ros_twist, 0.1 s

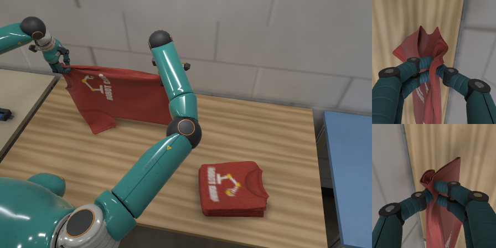R 659 -229 310, 36 2 -93, -93 -5 -36, 0, tips 0 -7 143, 12 8 144, -12 7 144. L 632 186 311, 36 3 -93, 93 5 36, 1, tips 0 10 144, 12 -9 145, -12 -8 144. Base. Camera -154 -503 1049, 63 17 -76, 25 -97 -1

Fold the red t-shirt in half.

right_twist: {linear: {x: 0.000, y: 0.000, z: 0.000}, angular: {x: 0.02, y: 0.04, z: 0.02}}
right_gripper: {position: 0.000}
right_thumb: {thumb_x: 0.000, thumb_y: 0.000, thumb_z: 0.000}
right_index: {index_x: 0.000, index_y: 0.000, index_z: 0.000}
right_middle: {middle_x: 0.000, middle_y: 0.000, middle_z: 0.000}
left_twist: {linear: {x: 0.000, y: 0.000, z: 0.000}, angular: {x: 0.00, y: 0.00, z: 0.00}}
left_gripper: {position: 0.000}
left_thumb: {thumb_x: 0.000, thumb_y: 0.000, thumb_z: 0.000}
left_index: {index_x: 0.000, index_y: 0.000, index_z: 0.000}
left_middle: {middle_x: 0.000, middle_y: 0.000, middle_z: 0.000}
cmd_vel: {linear: {x: 0.000, y: 0.000}, angular: {z: 0.00}}
